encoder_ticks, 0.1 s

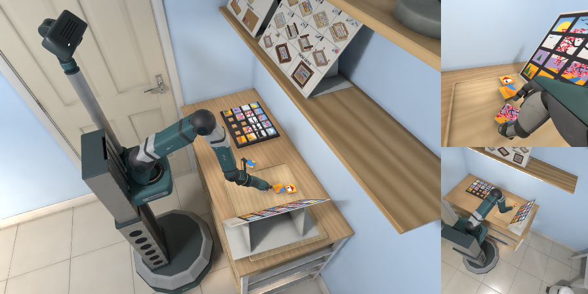R joints 19 49 121 -38 46, 586 -143 44, 44 31 -84, 59 -81 1, 37, tips 15 11 124, 15 83 125, 6 44 74. Torso joints 677. Base. Camera 178 -784 1227, 19 62 -76, 93 -35 -6
2262,2607,3423,1618,2573,37,15,11,124,15,83,125,6,44,74,677,0,0,2048

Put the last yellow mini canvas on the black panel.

2267,2643,3447,1489,2688,37,15,11,124,15,83,126,7,44,73,677,0,0,2048
